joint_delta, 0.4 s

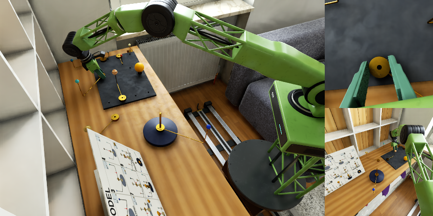R joints 3 70 50 -15 78 -36, 1073 -115 21, -30 -23 -93, -61 79 0, 37. Torso joints 636. Base. Camera 573 723 786, 12 -65 -75, -98 -19 1

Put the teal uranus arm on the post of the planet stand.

R499460507511537518464 B500500500
